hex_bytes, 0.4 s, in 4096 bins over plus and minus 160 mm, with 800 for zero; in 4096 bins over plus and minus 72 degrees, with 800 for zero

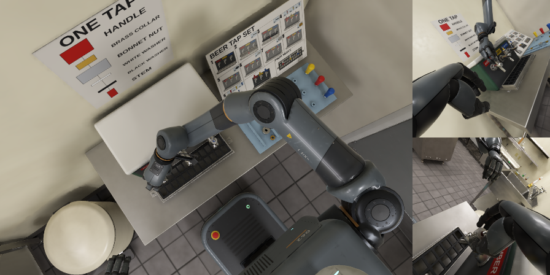R -148 1119 80, -2 100 1, -58 0 -82, 32, tips 17 22 124, 26 71 125, 6 71 125, -13 40 66. L -259 1130 -201, 6 84 53, -6 53 -84, 22, tips 17 -27 123, 25 -66 124, 6 -66 125, -14 -66 121. Base. Camera 2107, 0 98 19, 100 0 0

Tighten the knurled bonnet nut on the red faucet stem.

8037F37FB7FA806399C037FF81F8007FB794800800793800800800800800800800800800800C4D800800800800800800800800800800800800800800800
